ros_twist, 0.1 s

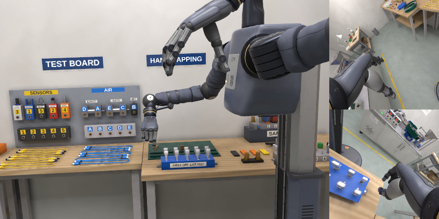R 389 -362 112, -1 2 -100, 4 100 2, 11, tips 15 28 124, 15 65 125, 6 43 74, -10 40 66, -21 39 60. L 293 365 485, 0 0 -100, -100 0 0, 96, tips 15 12 123, 21 -106 124, 4 -106 125, -13 -107 122, -28 -104 102. Base. Camera 390 985 505, -4 -99 -17, -100 5 -4

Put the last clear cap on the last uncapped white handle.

right_twist: {linear: {x: 0.000, y: 0.000, z: 0.000}, angular: {x: 0.00, y: 0.00, z: 0.00}}
right_gripper: {position: 0.011}
right_thumb: {thumb_x: 0.000, thumb_y: 0.000, thumb_z: 0.000}
right_index: {index_x: 0.000, index_y: 0.000, index_z: 0.000}
right_middle: {middle_x: 0.000, middle_y: 0.000, middle_z: 0.000}
right_ring: {ring_x: 0.000, ring_y: 0.000, ring_z: 0.000}
right_little: {little_x: 0.000, little_y: 0.000, little_z: 0.000}
left_twist: {linear: {x: 0.000, y: 0.000, z: 0.000}, angular: {x: 0.00, y: 0.00, z: 0.00}}
left_gripper: {position: 0.096}
left_thumb: {thumb_x: 0.000, thumb_y: 0.000, thumb_z: 0.000}
left_index: {index_x: 0.000, index_y: 0.000, index_z: 0.000}
left_middle: {middle_x: 0.000, middle_y: 0.000, middle_z: 0.000}
left_ring: {ring_x: 0.000, ring_y: 0.000, ring_z: 0.000}
left_little: {little_x: 0.000, little_y: 0.000, little_z: 0.000}
cmd_vel: {linear: {x: 0.000, y: 0.000}, angular: {z: 0.00}}
